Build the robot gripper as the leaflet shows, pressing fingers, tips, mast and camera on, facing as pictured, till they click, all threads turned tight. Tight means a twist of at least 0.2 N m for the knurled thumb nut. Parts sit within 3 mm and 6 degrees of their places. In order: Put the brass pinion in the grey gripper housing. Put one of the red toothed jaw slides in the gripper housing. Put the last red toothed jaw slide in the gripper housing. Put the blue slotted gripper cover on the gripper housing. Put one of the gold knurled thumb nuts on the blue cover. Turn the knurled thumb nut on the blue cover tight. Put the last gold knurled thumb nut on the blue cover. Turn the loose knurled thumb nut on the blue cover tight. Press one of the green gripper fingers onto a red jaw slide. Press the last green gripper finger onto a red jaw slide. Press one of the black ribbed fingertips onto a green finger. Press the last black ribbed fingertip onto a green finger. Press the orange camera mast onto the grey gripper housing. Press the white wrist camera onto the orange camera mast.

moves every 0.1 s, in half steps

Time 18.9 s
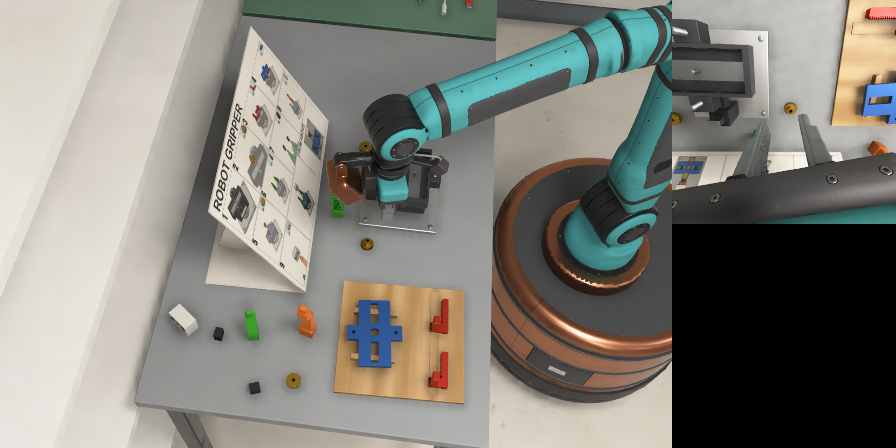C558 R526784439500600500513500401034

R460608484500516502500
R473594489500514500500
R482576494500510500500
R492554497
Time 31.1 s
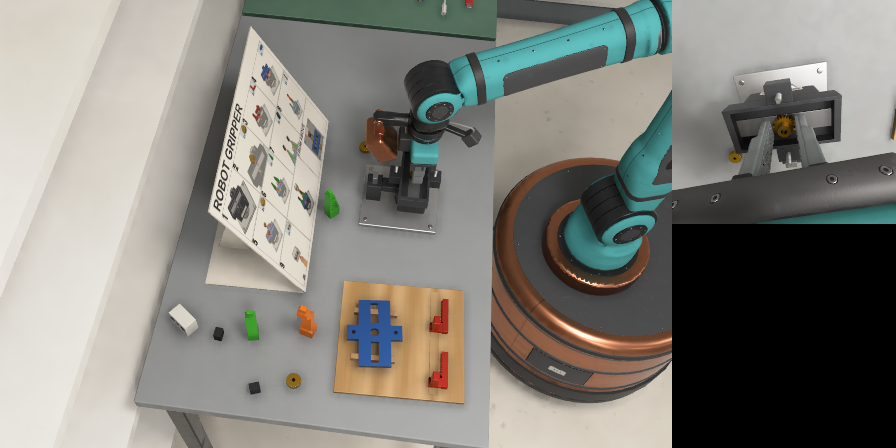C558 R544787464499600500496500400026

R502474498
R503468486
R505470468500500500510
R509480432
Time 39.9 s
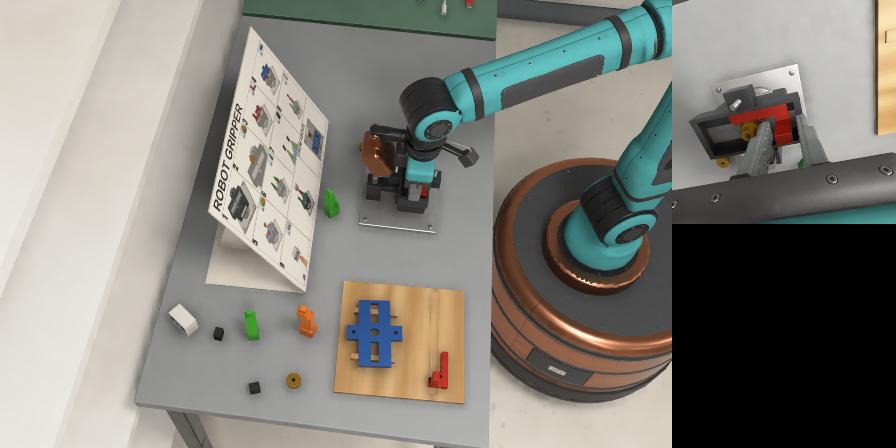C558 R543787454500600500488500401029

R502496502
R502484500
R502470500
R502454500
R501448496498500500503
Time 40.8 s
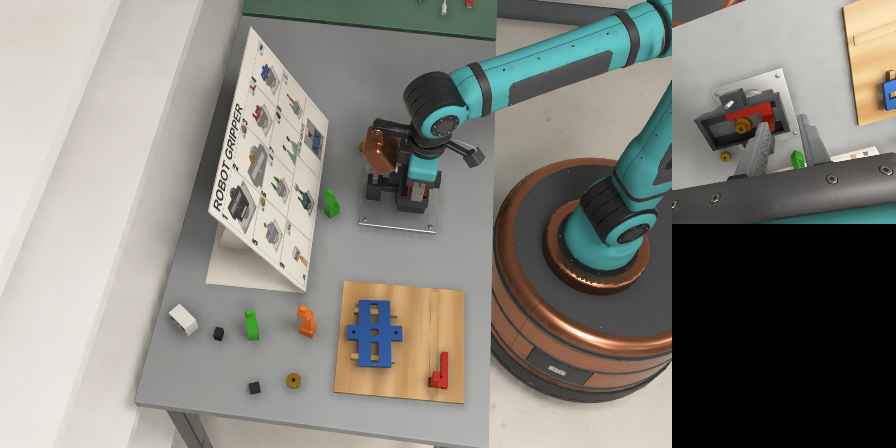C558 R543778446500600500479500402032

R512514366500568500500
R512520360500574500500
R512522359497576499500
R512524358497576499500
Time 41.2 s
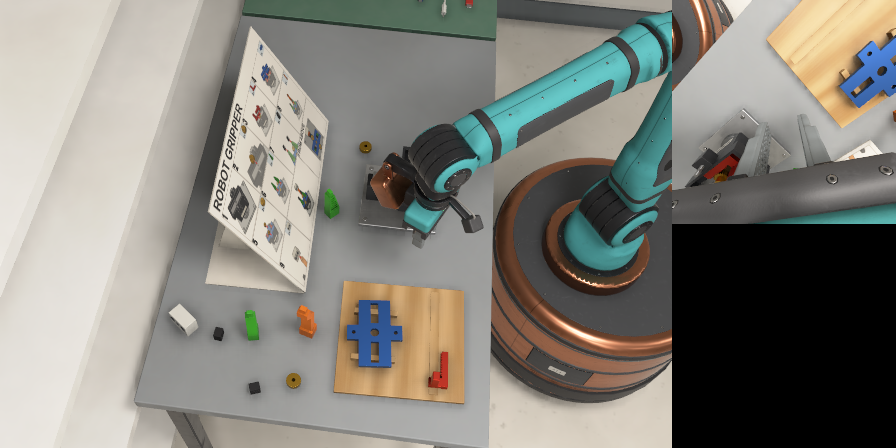C558 R545781421500600500439500420032

R512524360497576500500
R511526359500576500500
R511528360499576502500
R511530360497576501500
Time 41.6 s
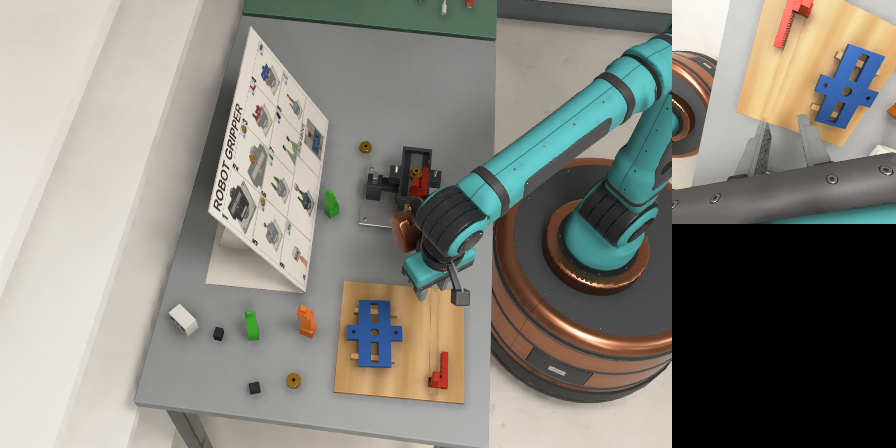C558 R547786396499600501410500457032

R511532366497574501500
R512534373498570499500
R509534391498556500500
R507532414498540500500
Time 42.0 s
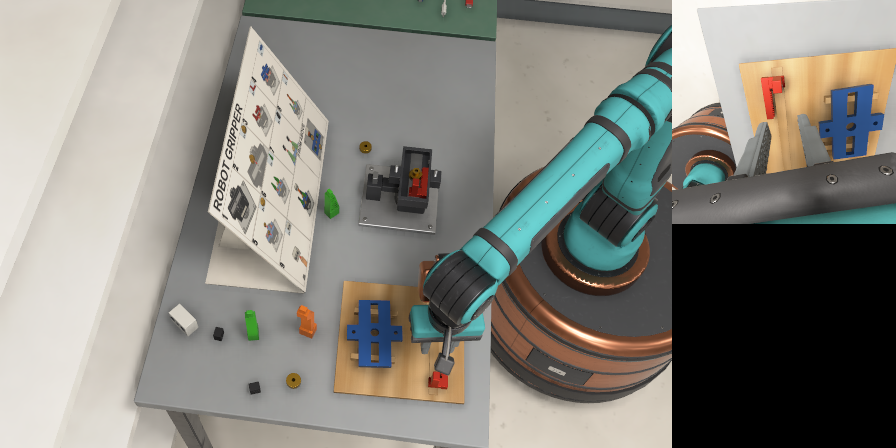C558 R549792373499600501400499498032

R505528446498522500500
R503522472
R501514490
hold
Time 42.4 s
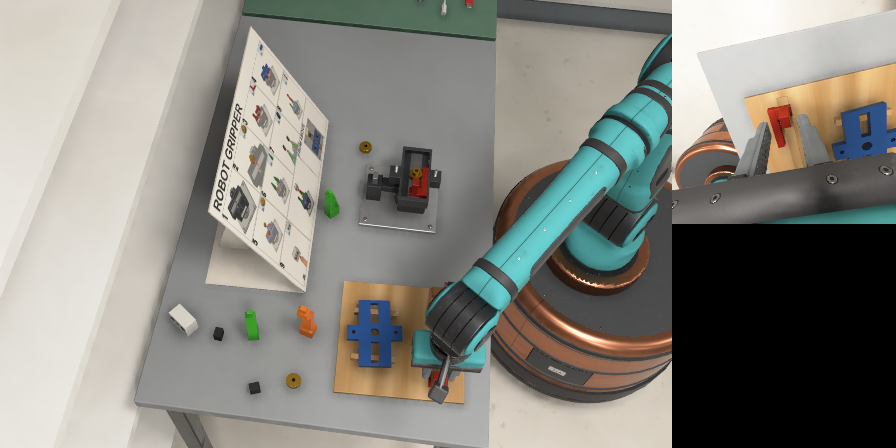C558 R549797365499600500400499508032

hold
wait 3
R500496504
hold
R500496504
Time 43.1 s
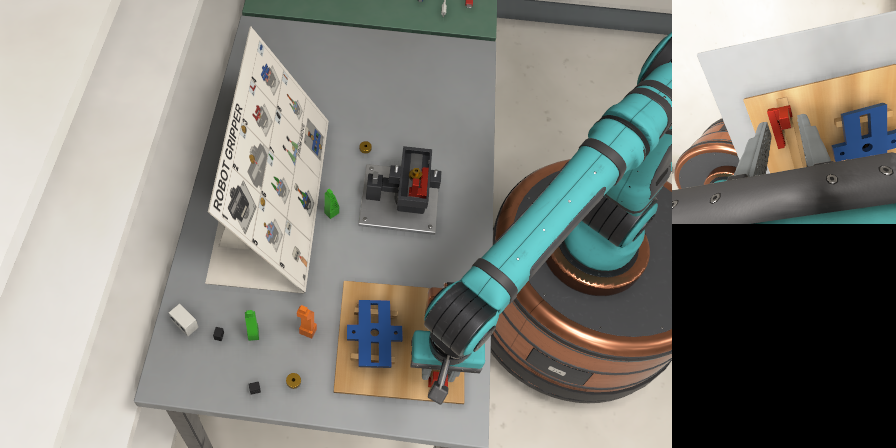C558 R549797365499600500400499508032

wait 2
R500506504
R500516506
R500526506
R500530504
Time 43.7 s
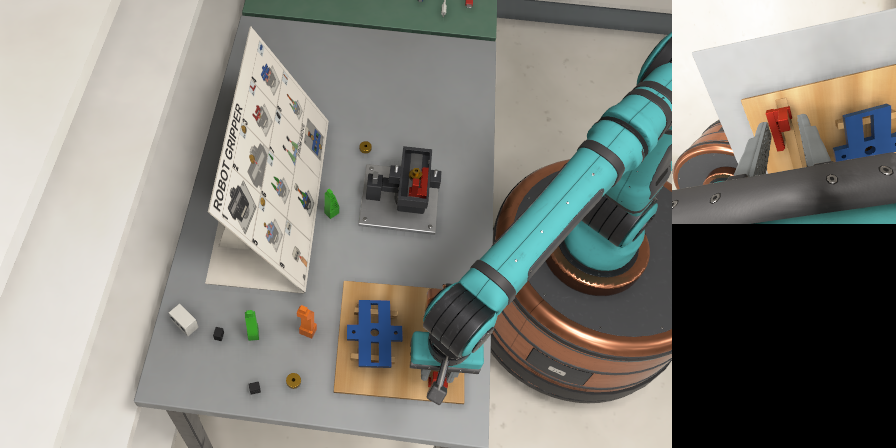C558 R549800366499600500400499508032

R500530504
R500526502
R500518502
R502512502
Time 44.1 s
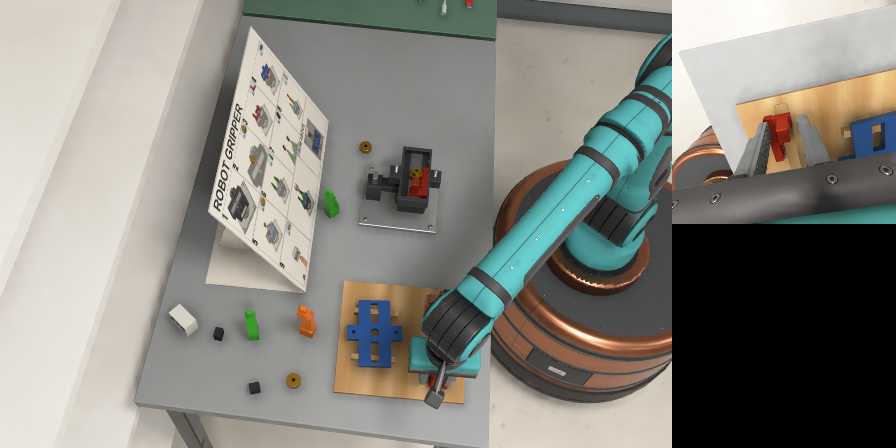C558 R549805366499600500400499508032

hold
hold
hold
R500496502500500500468
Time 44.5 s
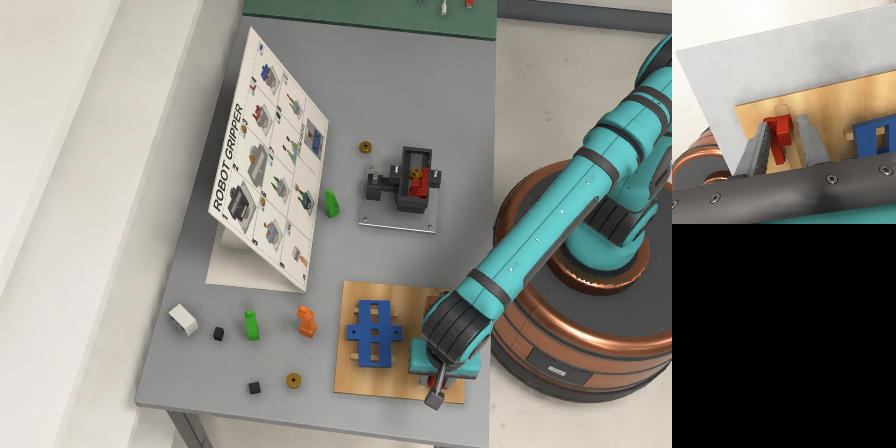C558 R549806366499600500400499508032

hold
hold
hold
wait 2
R502484502
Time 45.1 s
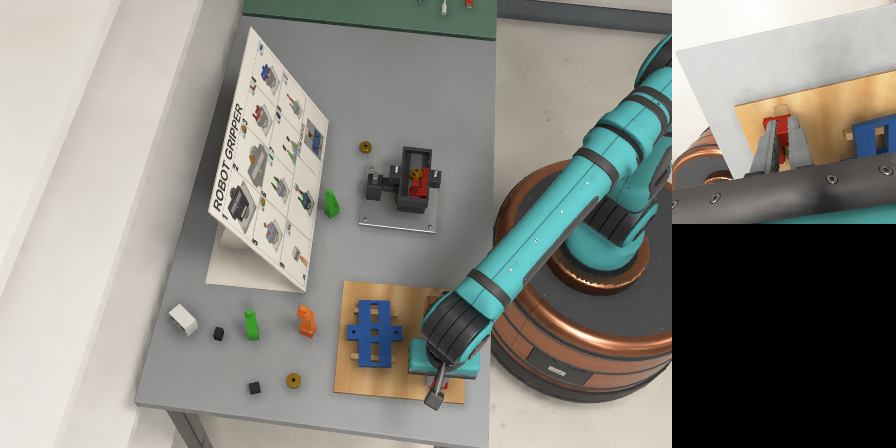C558 R549806366499600500400499508011

R502464502
R502430504500488500500
R501400508500474500500
R499380520500448500500
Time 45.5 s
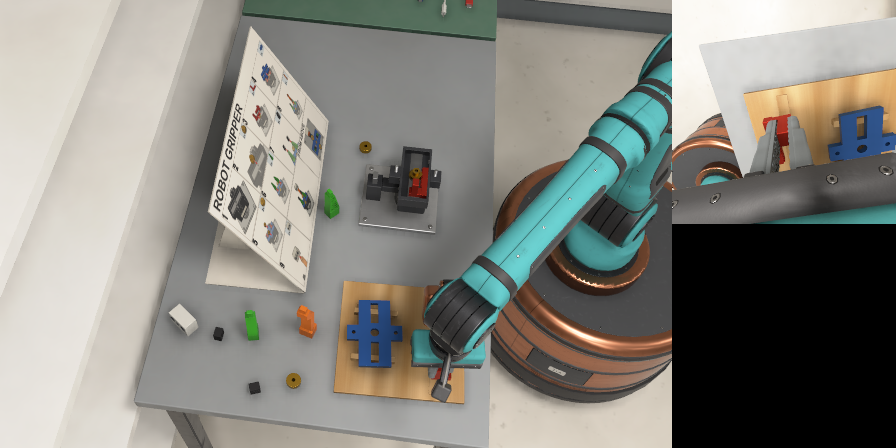C558 R549793366499600500400499498011

R501376536500426500500
R500392564500412500500
R499412587500406500500
R498434609500406500500
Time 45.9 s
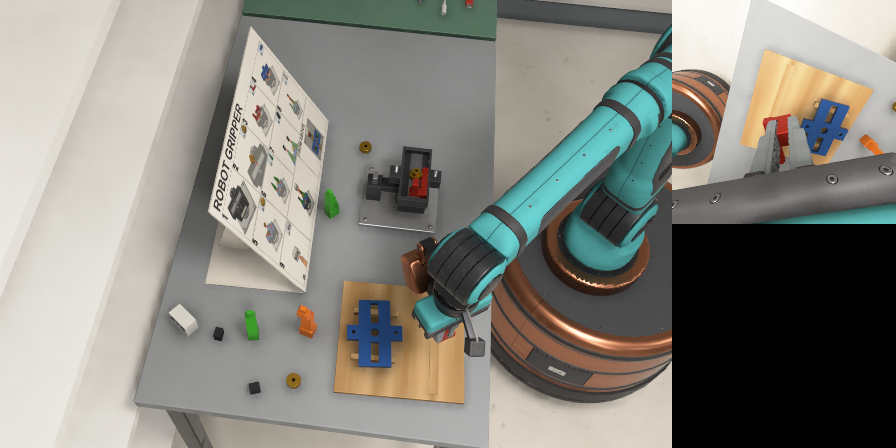C558 R549775378499600500415499447011

R496452620500406500500
R497466626500406500500
R497474629501406501500
R498480630503406500500
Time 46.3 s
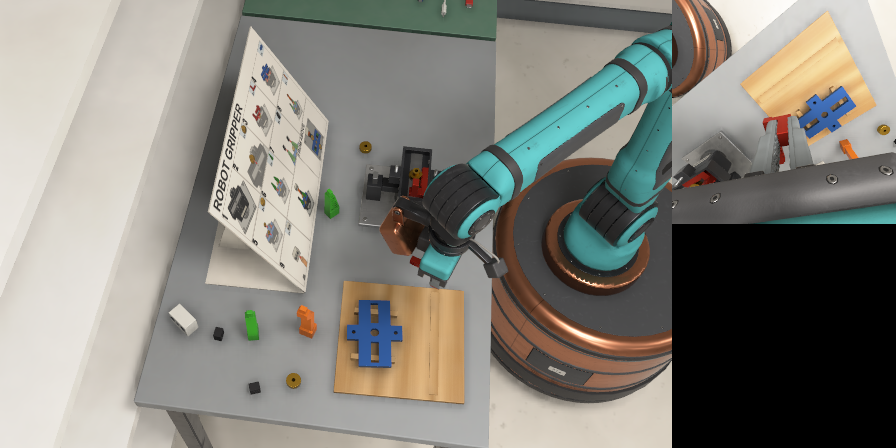C558 R548769400500600499458499409011

R498484629503406501500
R497490629502406499500
R497492631500406500500
R496494631500406500500
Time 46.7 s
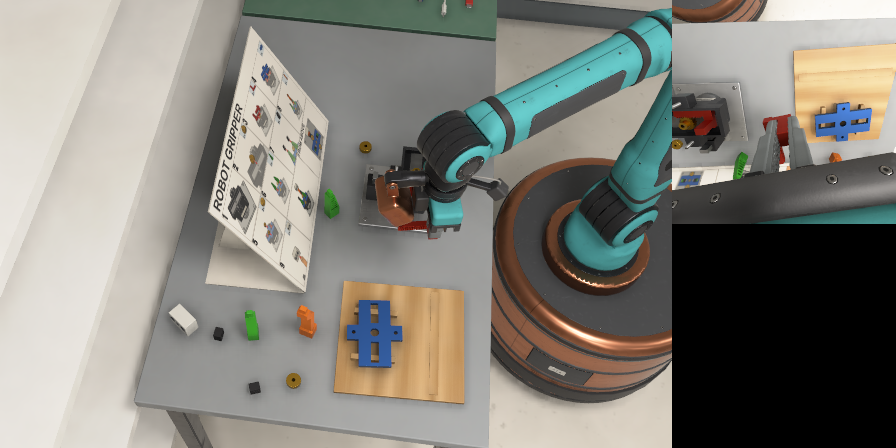C558 R547768423501600499515499401011

R497496630500406502500
R496498631501406502500
R496500630502406501500
R497504630502406501500
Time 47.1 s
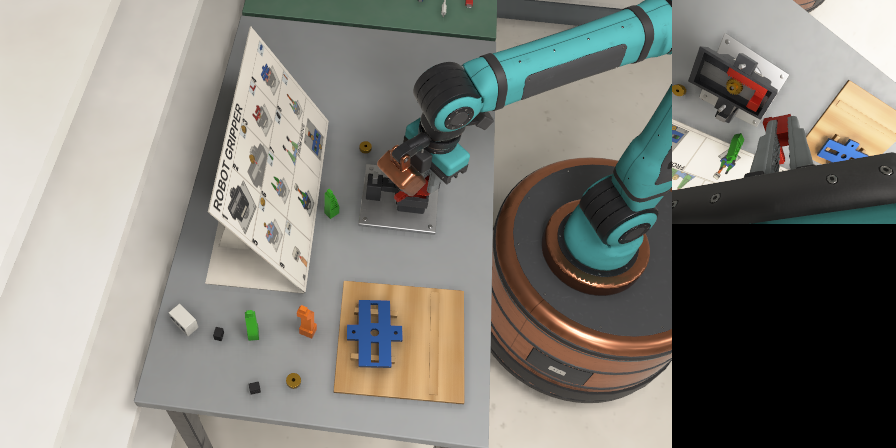C558 R546768446500600499567499426011

R497508627503406500500
R497516624501408501500
R497522617503416500500
R499538595503434501500
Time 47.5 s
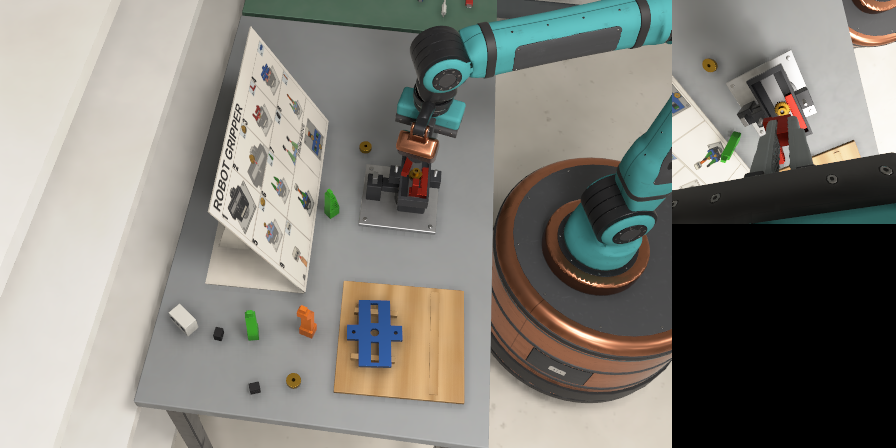C558 R546771468500600499596500472011

R498548566503456501500
R500548535502476500500
R500536514
R501520504500496500500
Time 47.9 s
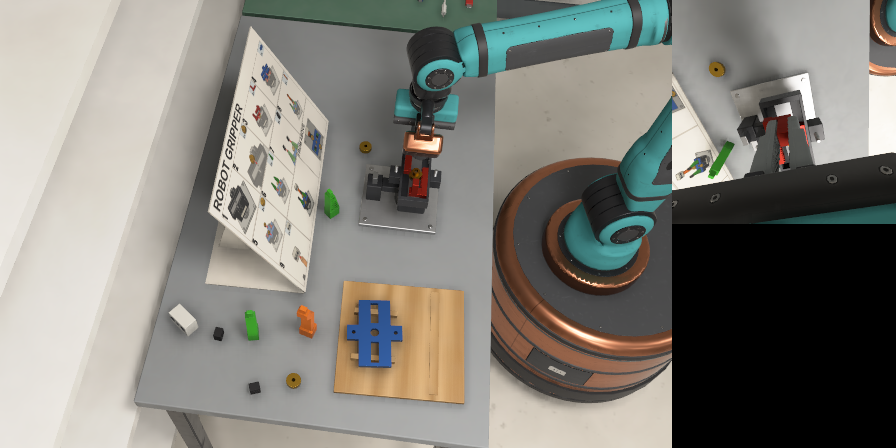C558 R545779474500600500599500487011

hold
R502500500
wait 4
R502498498
hold
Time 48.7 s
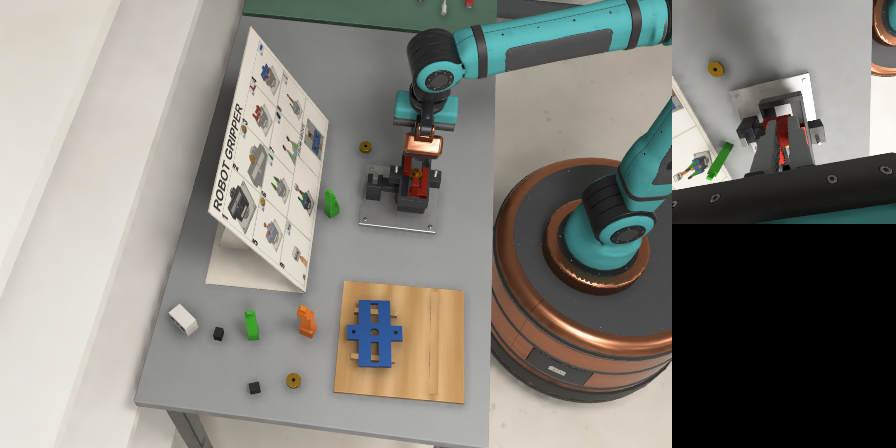C558 R545780474500600500599500488011

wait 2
R502498500
R502500500502500502500
R502504500
R502508500
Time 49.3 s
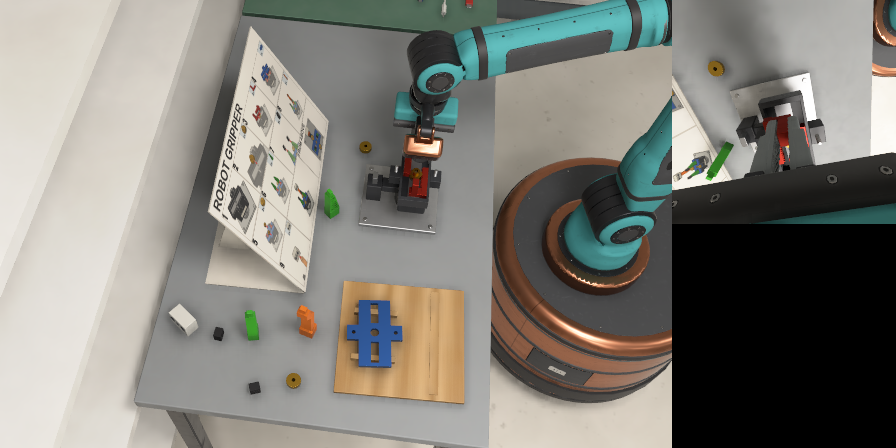C558 R545780474499600501599501488011

R502510500
R502510500
R502510500
R502510500
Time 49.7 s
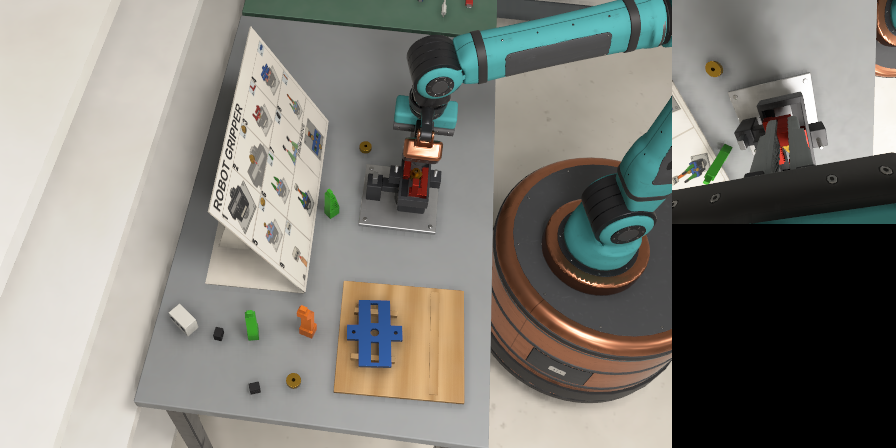C558 R545783474499600501599501488011

R502510500
R502510500
R502512502
R502512502
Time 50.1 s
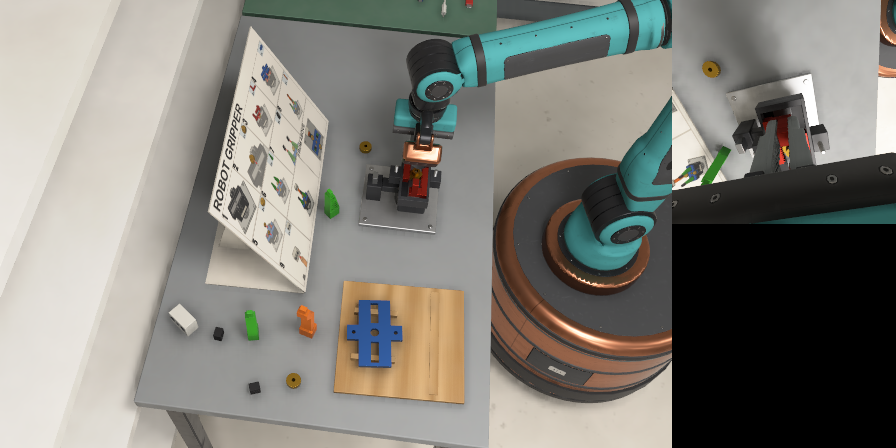C558 R545785474499600501599501488011

R502510502
R502506500
hold
hold
R502498500500500500500
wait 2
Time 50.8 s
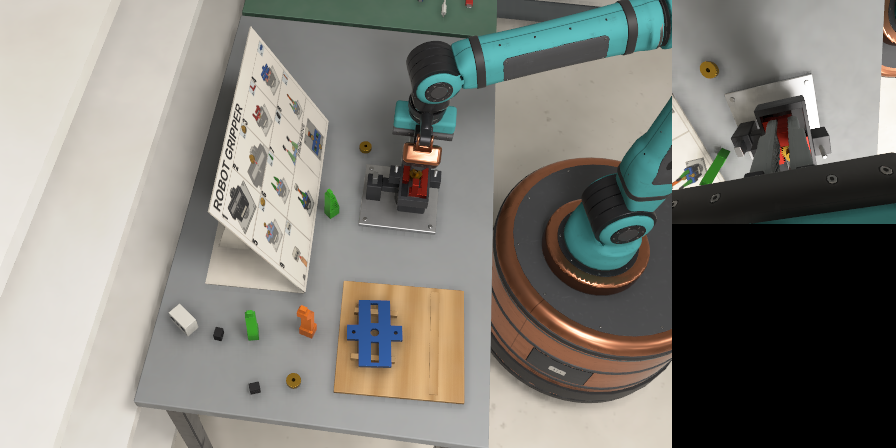C558 R545786474499600501599501488011

hold
R502498500500500500514
hold
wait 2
R502492500
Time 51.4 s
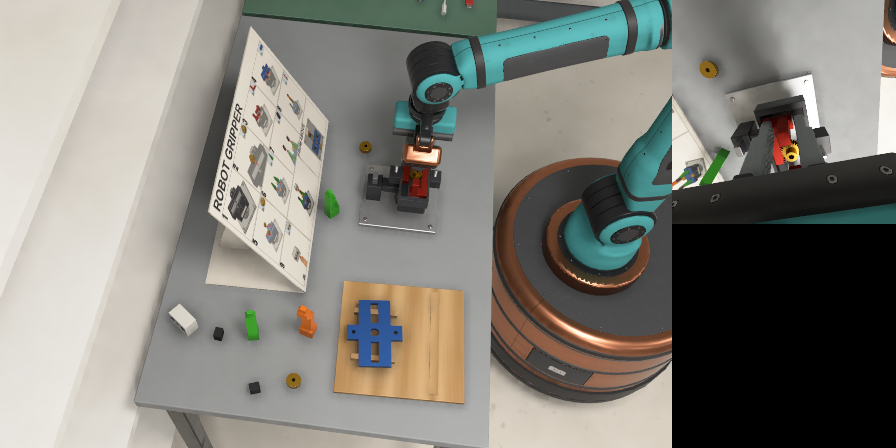C558 R545786474499600501599501488025

R502482500
R502466500
R502452498502498500500
R498448484502498500540
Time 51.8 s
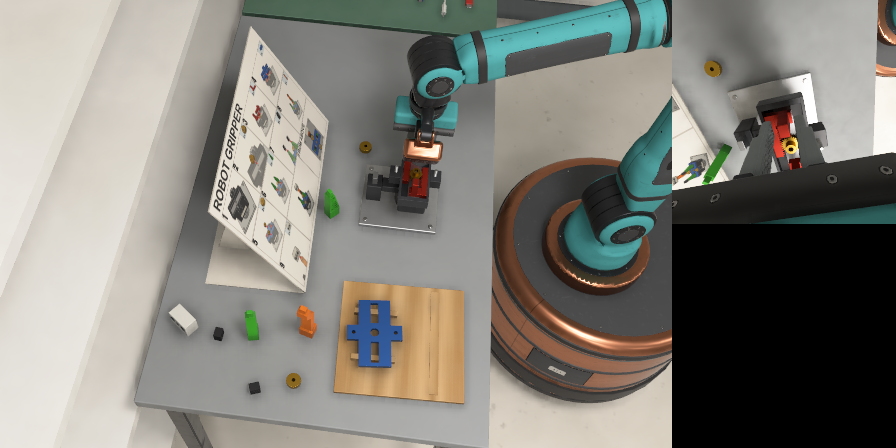C558 R545782474499600501599501488025

R490454453500498500540
R481468420500498500540
R471480387500498500540
R467490367500496500537
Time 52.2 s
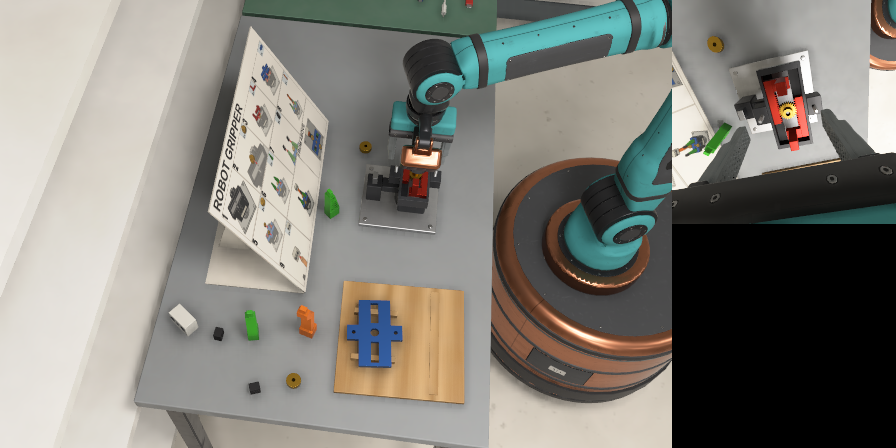C558 R542775462499600501599501489093

R466496355498496500500
R467504355498494500500
R466510355
R465518356498494500500
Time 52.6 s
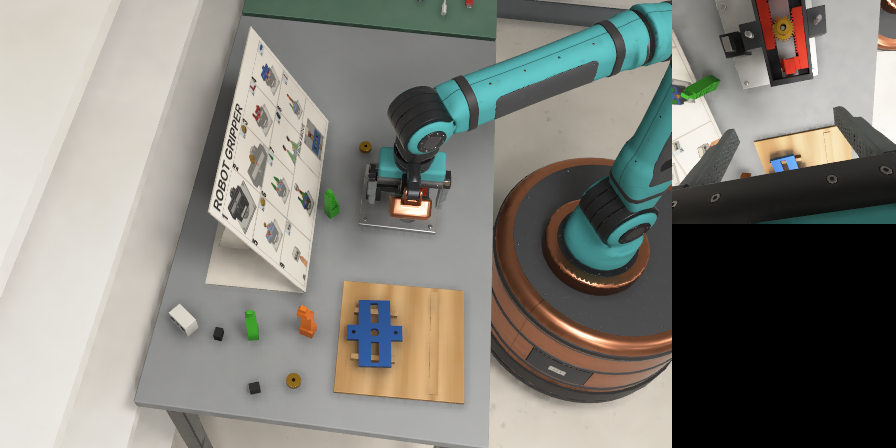C558 R536776436500600502600501492110

R465524356
R466532358498494500500
R465542360
R468554368498494500500
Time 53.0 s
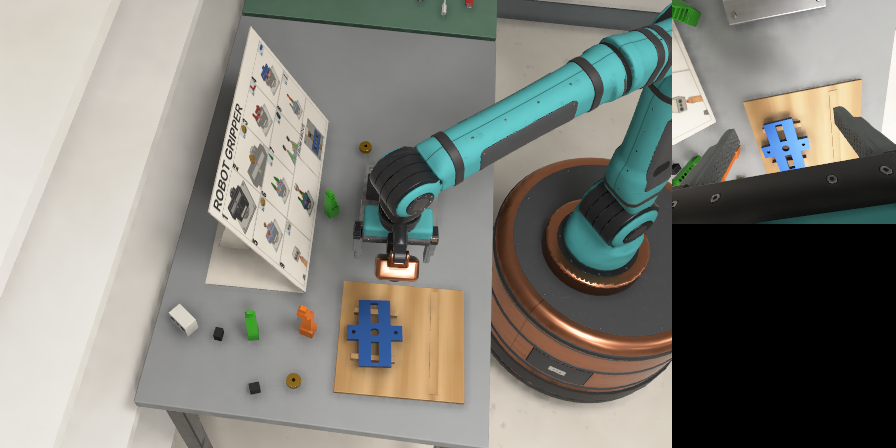C558 R529781411500600502600500495110

R470566377496496500500
R476574397496496500500
R481578425498496500500
R489572452
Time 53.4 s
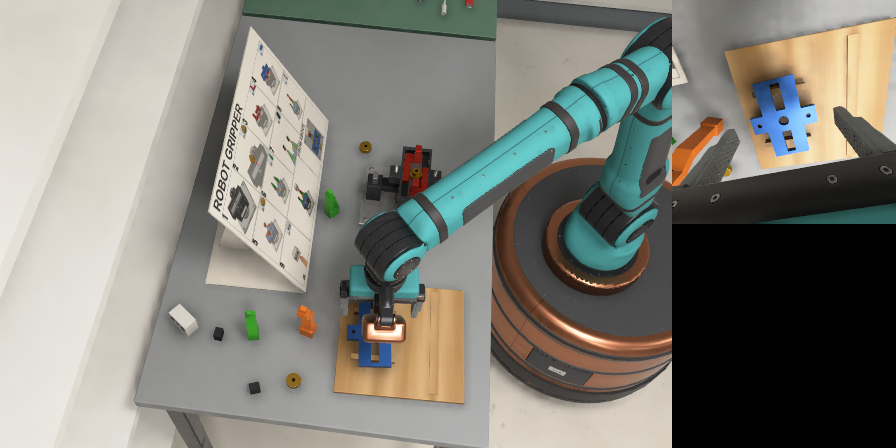C558 R524794391500600501600500498110

R493554476498498500500
R498532492
R500514500
hold
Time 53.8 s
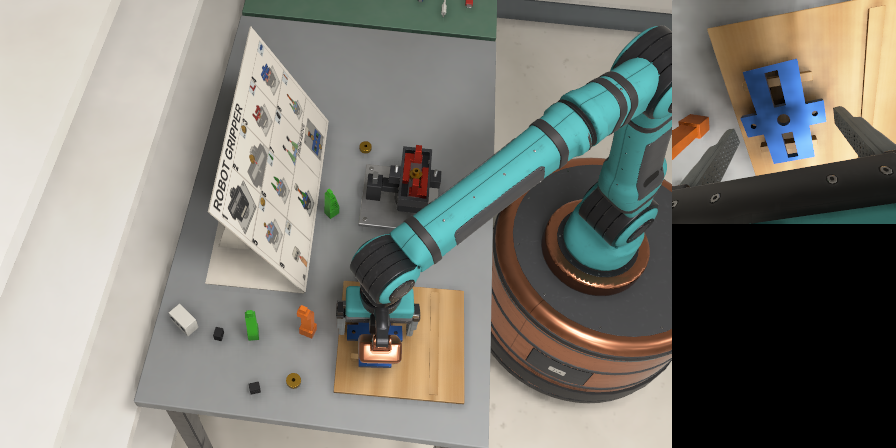C558 R523802388500600500600500499110

hold
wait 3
R500496504
hold
hold
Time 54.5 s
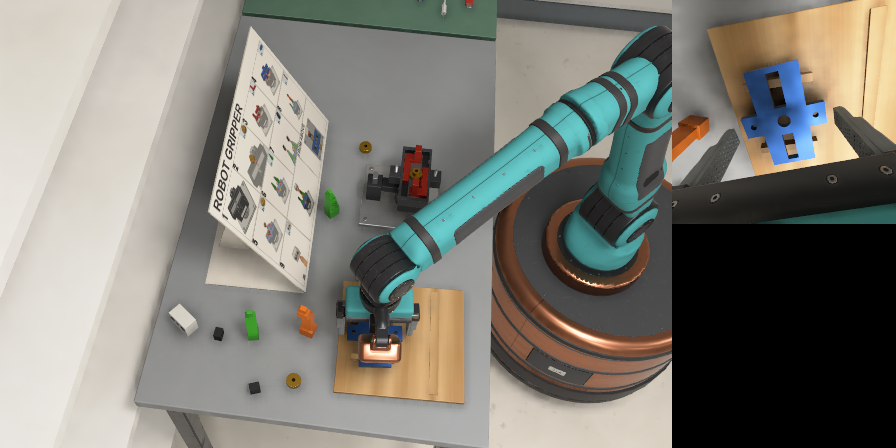C558 R523802388500600500600500499110

hold
R502506504
R502514504
R500520504
R500516502
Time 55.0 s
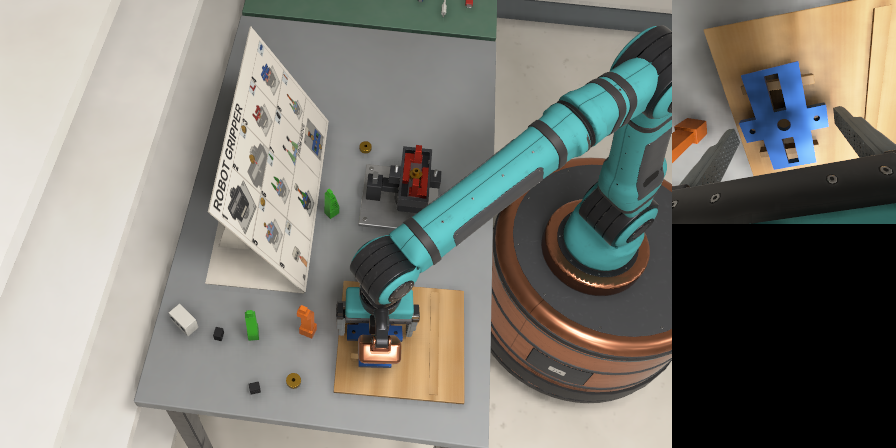C558 R523805388500600500600500499110

R500512502
R502508502
hold
hold
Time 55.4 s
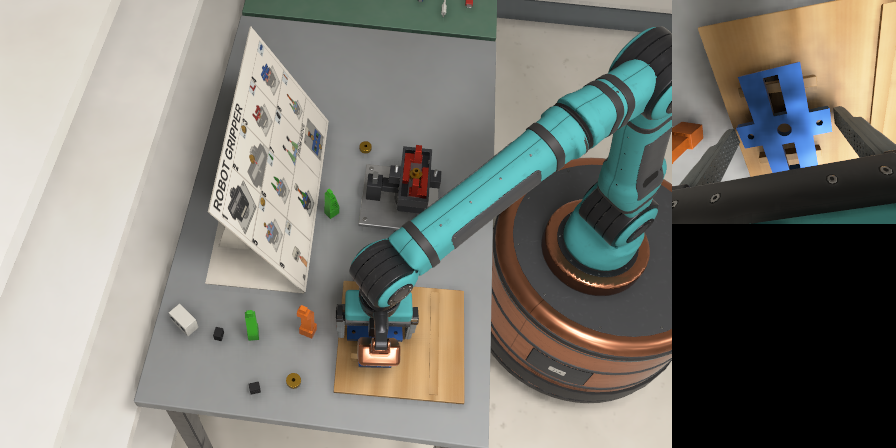C558 R523807388500600500600500499110

hold
R500496500500500500460
R500496500500500500460
R502498502500500500460
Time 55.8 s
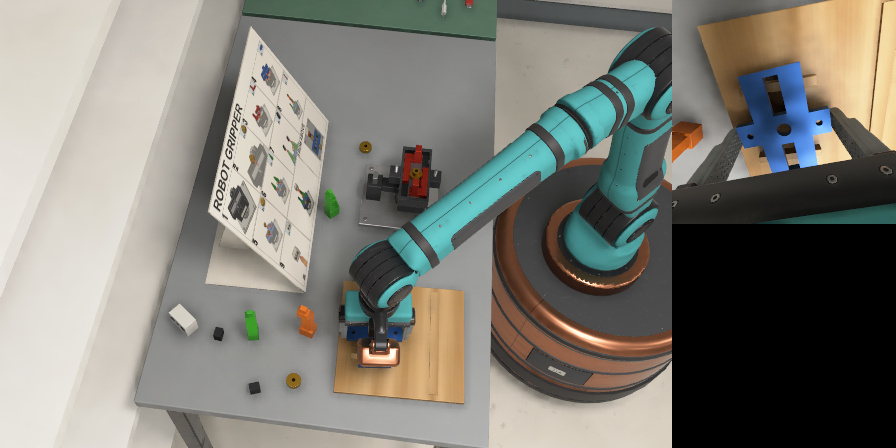C558 R523807388500600500600500499100

R502498502500500500490
R502498502500500500490
R500498502500500500490
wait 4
R502482502
R502464504
R506432520
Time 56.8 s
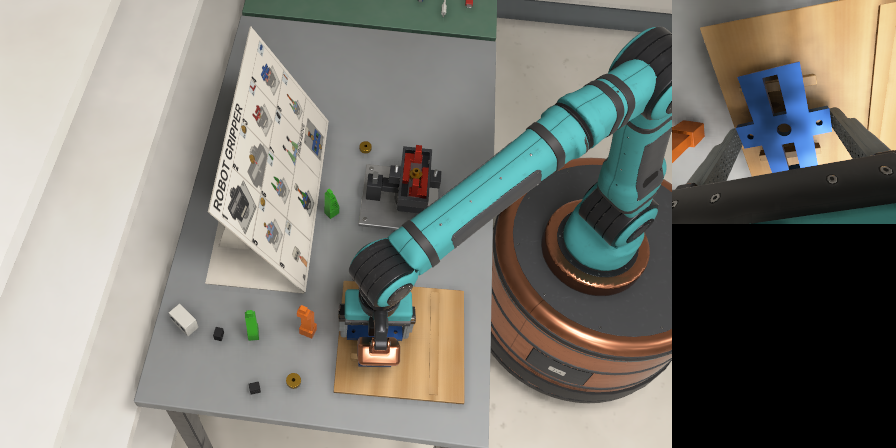C558 R523805388500600500600500499100

R513410544500502502500
R523404580500504500500
R530410608500506500500
R535430627500506500500
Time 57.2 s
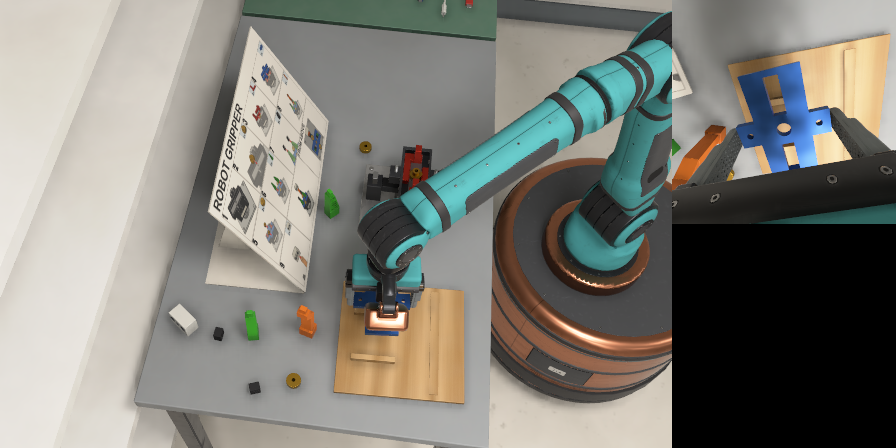C558 R526790400500600500600500497100

R538442637500506500500
R540454642500506500500
R539462644500506500500
R541470646502506500500
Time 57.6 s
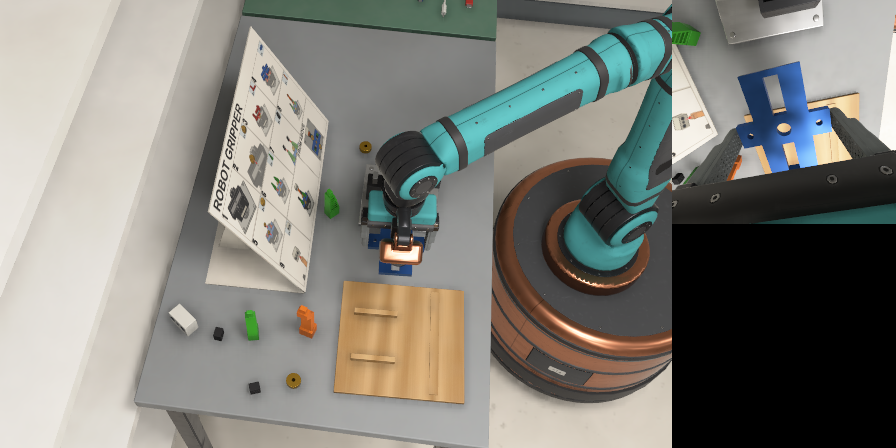C558 R533781424500600499600500493100

R540474646502506500500
R541478643502506500500
R538482637502506500500
R534490621502506500500
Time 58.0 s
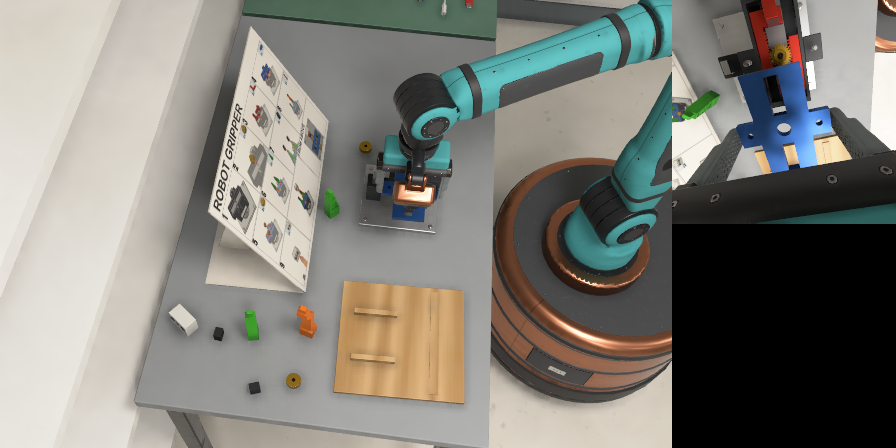C558 R540777449500600499599500489100

R529498600
R520506566
R513512541
hold
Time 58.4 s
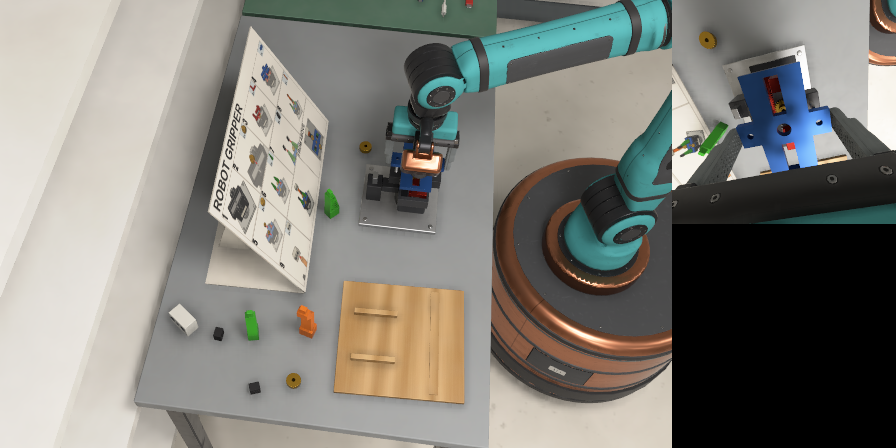C558 R544778463500600500599500488100

R503504508
hold
hold
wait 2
R502498498
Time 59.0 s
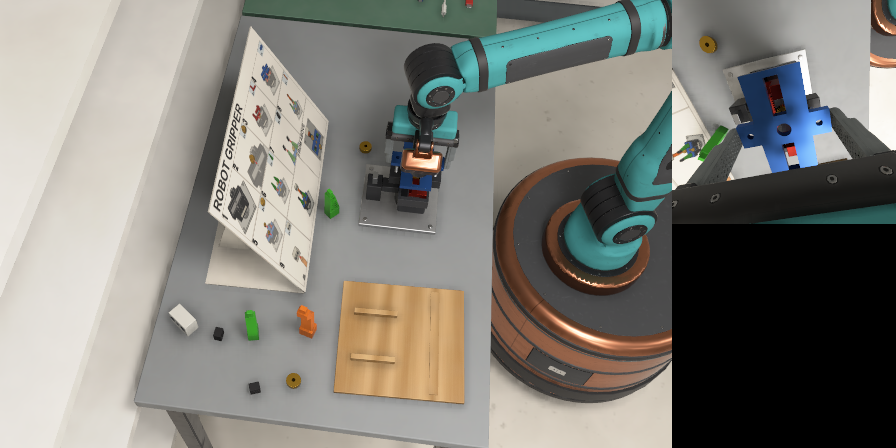C558 R544779464500600500599500488100

hold
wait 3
R502498500
R502502500
R502506500
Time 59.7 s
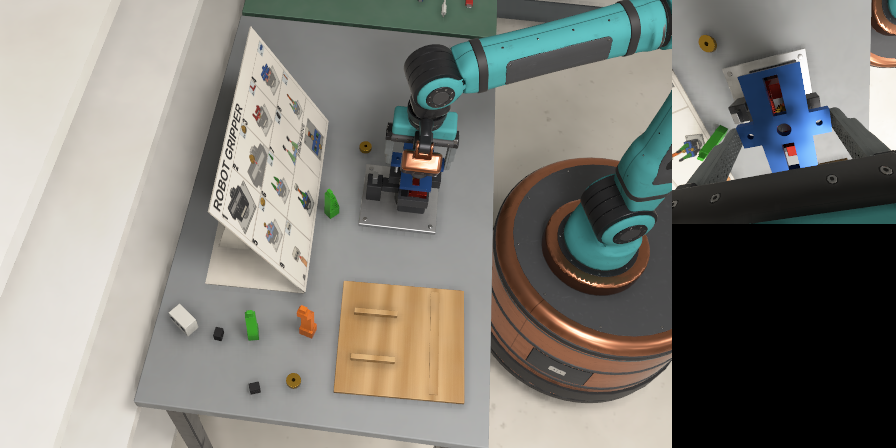C558 R544779464500600500599500488100

R502508500
R502510500
R502510500
R502510500
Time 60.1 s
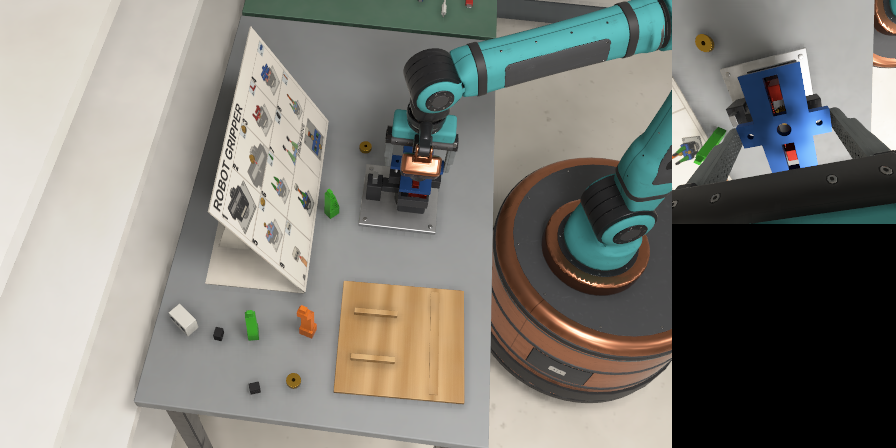C558 R544781464500600500599500488100

R502510500
R502510502
R502510502
R502510502
